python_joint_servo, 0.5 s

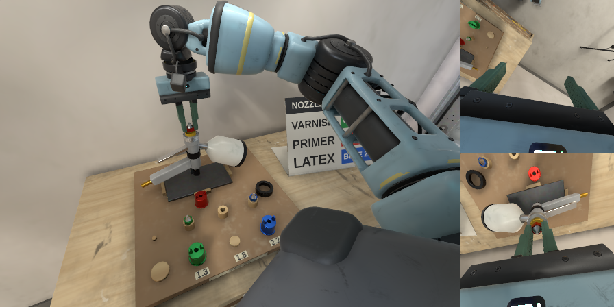R joints 142 44 -95 83 -77 101 -117, 569 -293 222, 0 -1 -100, 40 92 -1, 18. L joints 167 37 -86 95 -48 115 -111, 390 186 419, 0 0 -100, 0 100 0, 110. Torso joints 344. Base. Head -46 38. Camera 196 -62 458, 56 -57 -61, -71 -70 0
right.servo_j([2.472, 0.765, -1.649, 1.447, -1.342, 1.771, -2.037])
right.gripper.move(0.018)
left.servo_j([2.908, 0.649, -1.500, 1.660, -0.838, 2.010, -1.937])
left.gripper.move(0.110)
torso.move(0.344)
base.move(0.000, 0.000, 0.000)
head.move(-0.794, 0.655)

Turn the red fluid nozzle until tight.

right.servo_j([2.515, 0.758, -1.721, 1.443, -1.305, 1.737, -0.977])
right.gripper.move(0.009)
left.servo_j([2.907, 0.650, -1.501, 1.661, -0.839, 2.009, -1.937])
